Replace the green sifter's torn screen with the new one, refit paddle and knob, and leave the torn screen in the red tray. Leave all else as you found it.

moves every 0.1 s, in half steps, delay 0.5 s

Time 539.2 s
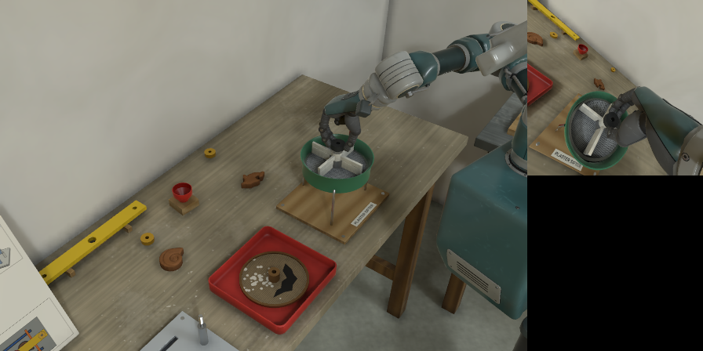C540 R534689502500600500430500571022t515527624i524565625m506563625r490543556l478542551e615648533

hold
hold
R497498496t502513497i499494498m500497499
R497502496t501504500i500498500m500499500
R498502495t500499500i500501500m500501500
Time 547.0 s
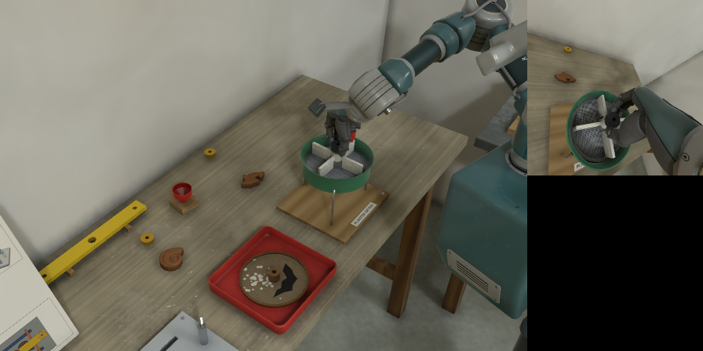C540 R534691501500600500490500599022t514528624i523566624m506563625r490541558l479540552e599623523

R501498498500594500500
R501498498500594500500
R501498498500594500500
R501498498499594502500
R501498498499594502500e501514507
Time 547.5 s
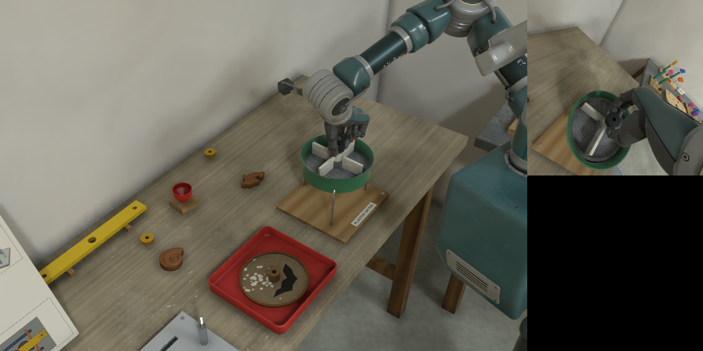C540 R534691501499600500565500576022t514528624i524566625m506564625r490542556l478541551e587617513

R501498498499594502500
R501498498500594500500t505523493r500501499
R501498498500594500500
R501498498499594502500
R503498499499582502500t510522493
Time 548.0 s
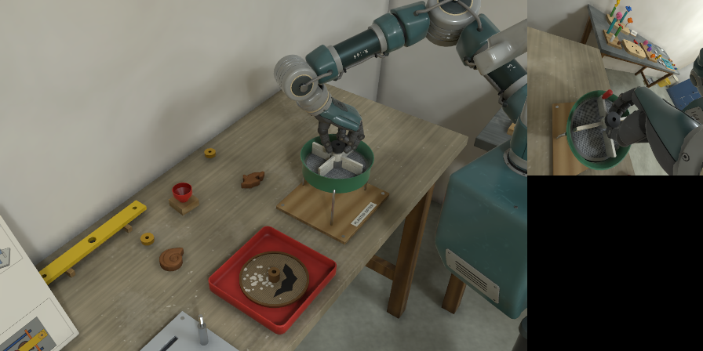C540 R533691501500600500600500507022t514528624i524566625m506564625r490542556l478541551e584621514

R501498498500486500500
Rt514522493
hold
Rt508522492i498491497
R504500500
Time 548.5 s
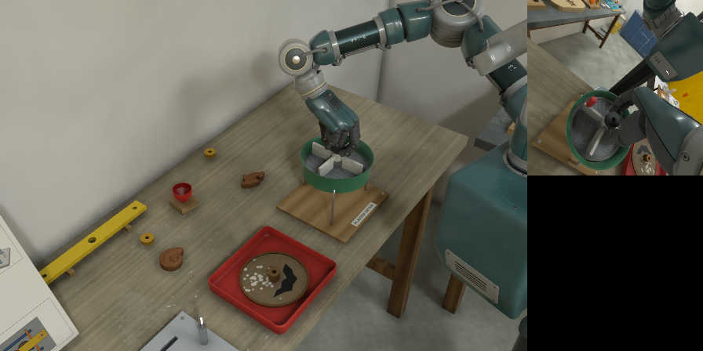C540 R533691501500600501575501434021t509529624i524565624m506564625r490543556l478541551e591623519

Rt508526490i498489497m500488495
R505498503t509534485i498485495m499485493
R508496506t509536484i498484495m499484492
Rt510538483i498482494m499482492
R509496505501504498500
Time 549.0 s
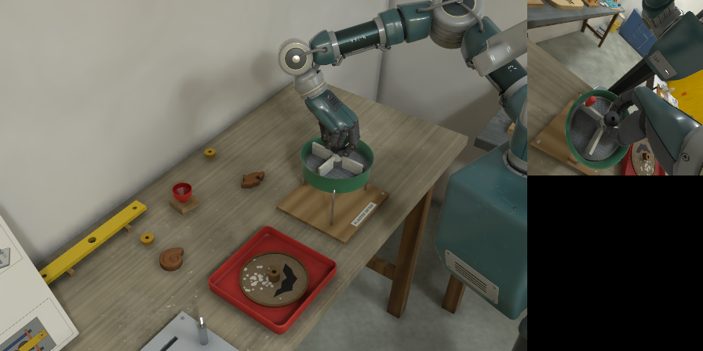C540 R533691501500600500584500445021t514528624i523566624m506563625r490543556l478541551e588623517

R507496504501514498500
R507496504501528498500e512496504
R507496504500536500500e517494507
R505496503500536500500
R505496503500536500500t515539482m501482491
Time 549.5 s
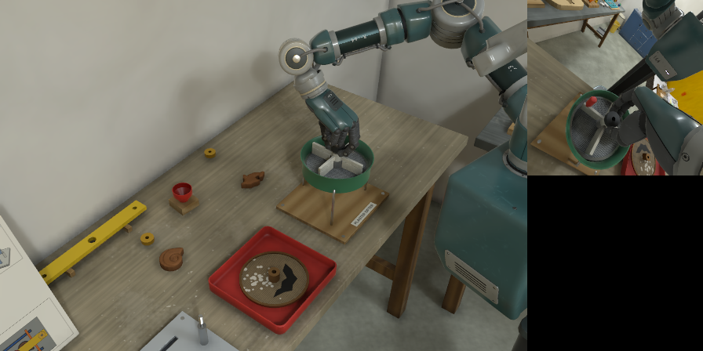C540 R533691501500600500584500445020t513528624i523565624m504562625r490543556l478541551e588623518

R505496503502538501500
R505496503502538501500t518539482
R505496503500536500500
R505496503500526500500
Rt521539482m500480490
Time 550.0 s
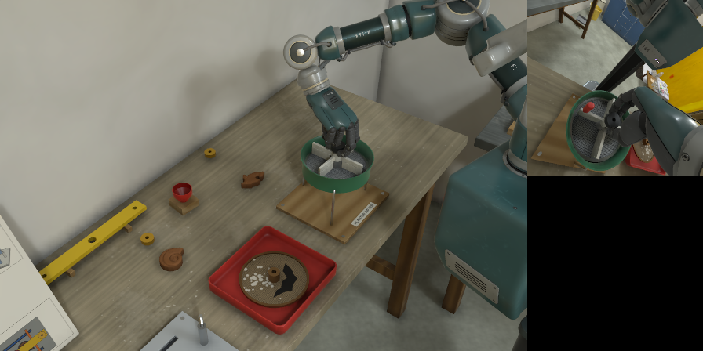C540 R533691501501600500567500426019t508529623i524564624m504563625r490543556l478541551e592623519

hold
hold
Rt513520494i498491498m500489496
R505494503t499500500i499500500m500499500
Rt500499500i500501500m500501500
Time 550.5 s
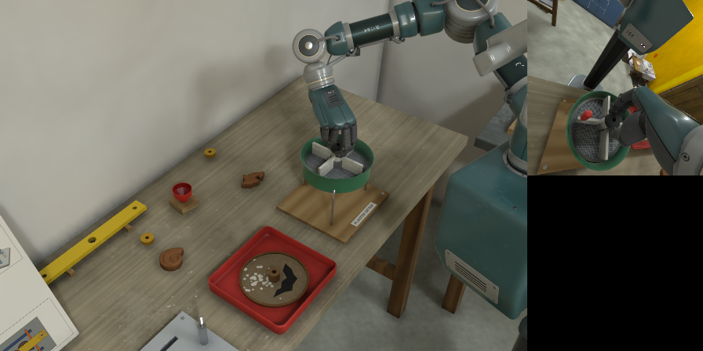C540 R533691501500600500549500413019t507530623i524564624m505563626r490543556l478541551e596622521

Rt501499500i500502500m500501500
Rt502499500i500502500m500501499
Rt502498500i500503500m500501499
Rt506491500i500509500m500507498r500499504l500500502
R500496496t509495501i500505501m501503499l500499503
R500482496t507493501i500509501m501507500r500497504
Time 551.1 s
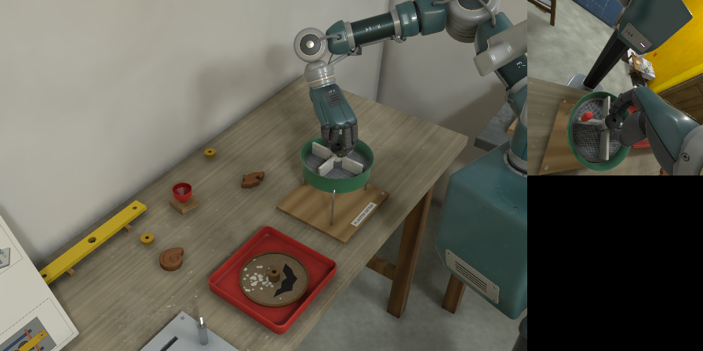C540 R534690501500600500548500412024t504527623i524565625m505567627r490543556l478541551e596622521

R500462496t504497500m501504500r500499505l501498505
R499436497t502493500i499510500m500508500r500500504l501500503
R500416496t501489500i499513500m500511500r500500504l500501503
R500406496t501485500i500516500m500515500l500500502
R498406495t500483500i500517500m500517500r500500502e501462478
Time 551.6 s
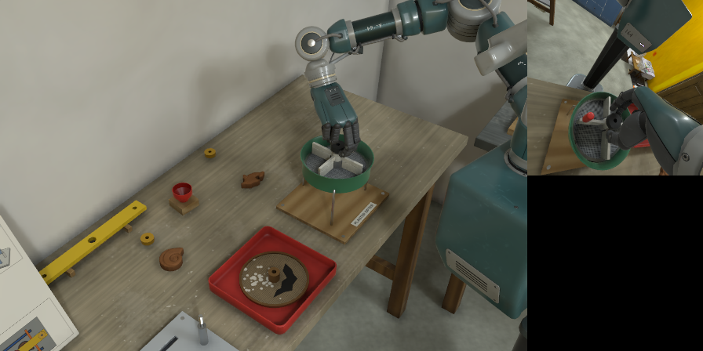C540 R534689502500600500548500412038t513520624i524574625m506573625r490541559l478541554e597621521

R499428497t500482500i500516499m500517500
R500452496t500485499m500515500r500500501l501500501
R500478496i500505499l501500501
R499490497
Rl500499501
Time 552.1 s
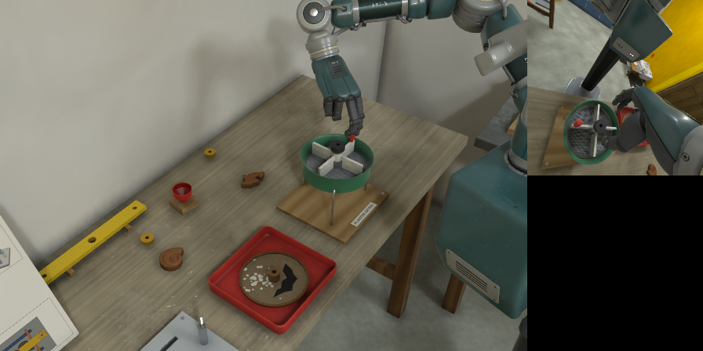C540 R534670502500600500548500412075t515503624i524596626m506591625r490540565l478540558e599614517

hold
hold
hold
hold
R499502497
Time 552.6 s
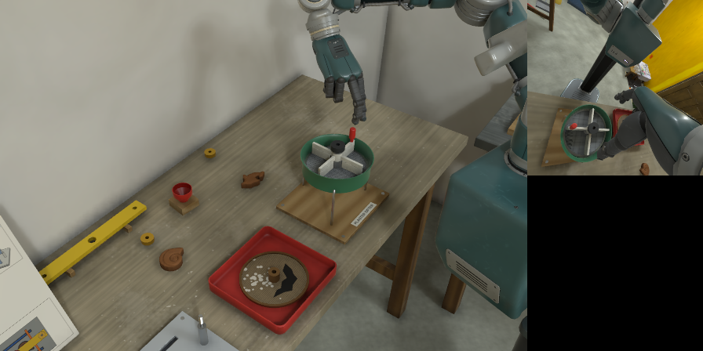C540 R534663502500600500548500412096t515488623i524605625m506606625r490540566l478539560e598611516

hold
hold
hold
hold
hold
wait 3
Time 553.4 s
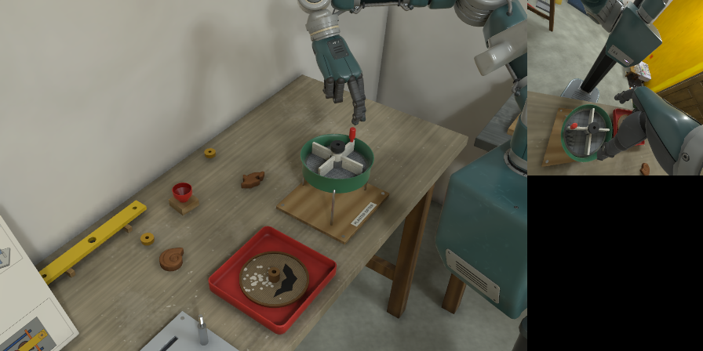C540 R534663502500600500548500412096t515488623i524605625m506606625r490540566l478539560e598611516

hold
hold
hold
hold
hold
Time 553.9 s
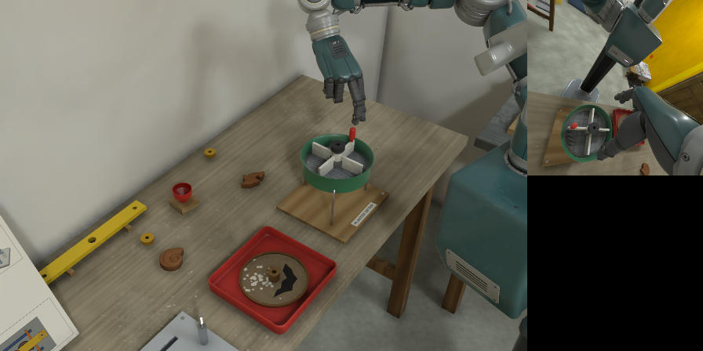C540 R534663502500600500548500412096t515488623i524605625m506606625r490540566l478539560e598611516

done
